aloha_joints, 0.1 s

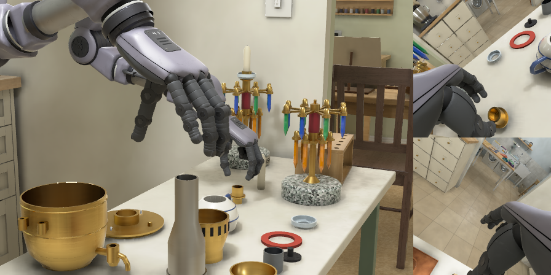R joints 25 25 86 26 -75 -2, 600 -440 332, 0 0 -100, 100 0 0, 96, tips 15 -12 123, 26 105 124, 5 106 125, -16 106 122, -40 102 103. L joints -19 0 95 -2 -39 2, 355 273 78, 0 1 -100, -100 -2 0, 43, tips 15 -18 124, 23 -76 126, 5 -76 125, -11 -40 67, -27 -37 60. Torso joints 767. Base. Camera 989 -1107 506, -45 86 -22, 88 47 1
[-0.331, -0.005, 1.662, -0.034, -0.686, 0.036, 0.45, 0.015, -0.018, 0.124, 0.023, -0.076, 0.126, 0.005, -0.076, 0.125, -0.011, -0.040, 0.067, -0.027, -0.037, 0.060, 0.441, 0.441, 1.498, 0.448, -1.301, -0.032, 1.00, 0.015, -0.012, 0.123, 0.026, 0.105, 0.124, 0.005, 0.106, 0.125, -0.016, 0.106, 0.122, -0.040, 0.102, 0.103, 0.767, 0.000, 0.000, 0.000]

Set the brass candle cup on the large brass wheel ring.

[-0.317, -0.009, 1.595, -0.040, -0.633, 0.039, 0.45, 0.015, -0.018, 0.124, 0.023, -0.075, 0.126, 0.005, -0.075, 0.125, -0.011, -0.040, 0.067, -0.027, -0.037, 0.060, 0.441, 0.441, 1.498, 0.448, -1.301, -0.032, 1.00, 0.015, -0.012, 0.123, 0.026, 0.105, 0.124, 0.005, 0.106, 0.125, -0.016, 0.106, 0.122, -0.040, 0.102, 0.103, 0.767, 0.000, 0.000, 0.000]
